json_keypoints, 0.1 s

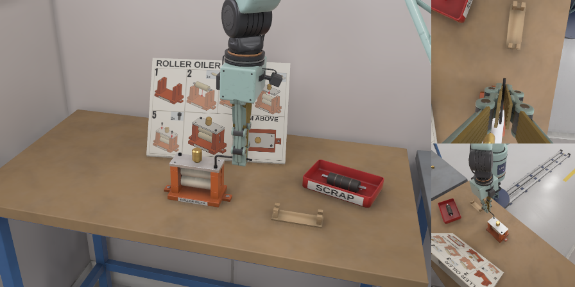R 534 -546 145, 1 2 -100, 1 100 2, 4. Camera 301 475 721, 25 -85 -46, -96 -28 0
{"arm": {"points": [532.8, -548.6, 265.2, 533.6, -558.3, 145.0, 534.0, -533.9, 145.5]}}

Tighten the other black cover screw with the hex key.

{"arm": {"points": [533.1, -552.4, 265.7, 535.1, -558.9, 145.4, 533.7, -538.9, 146.0]}}
